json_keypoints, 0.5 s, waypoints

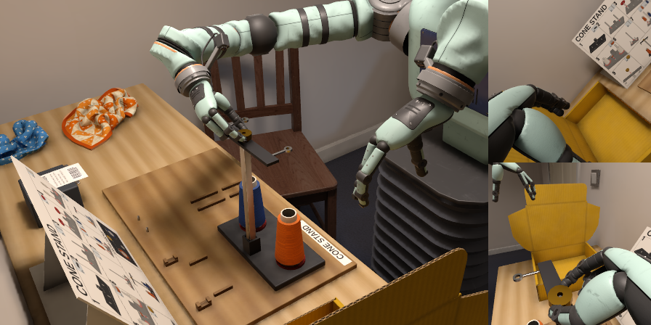R 556 -45 297, -55 44 -71, 62 79 1, 11, tips 13 23 104, 17 56 105, 5 36 61. L 500 269 359, 0 0 -100, -100 0 0, 81, tips 13 10 103, 18 -89 104, 3 -90 105. Base. Camera 892 671 747, -36 -76 -54, -88 46 -6
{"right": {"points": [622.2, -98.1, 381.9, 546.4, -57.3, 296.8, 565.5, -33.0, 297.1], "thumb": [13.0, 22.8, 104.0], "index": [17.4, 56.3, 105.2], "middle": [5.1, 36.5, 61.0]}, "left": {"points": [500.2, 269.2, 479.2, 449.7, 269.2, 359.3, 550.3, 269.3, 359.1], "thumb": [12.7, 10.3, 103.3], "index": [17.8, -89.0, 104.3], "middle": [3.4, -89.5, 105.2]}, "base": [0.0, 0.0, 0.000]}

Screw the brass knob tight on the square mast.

{"right": {"points": [605.2, -114.4, 382.7, 546.7, -51.9, 297.9, 562.8, -40.0, 298.0], "thumb": [16.4, 54.3, 89.4], "index": [18.7, 23.6, 88.4], "middle": [5.1, 36.5, 56.7]}, "left": {"points": [499.8, 269.2, 479.5, 449.3, 269.1, 359.6, 549.9, 269.2, 359.4]}, "base": [0.0, 0.1, 0.000]}
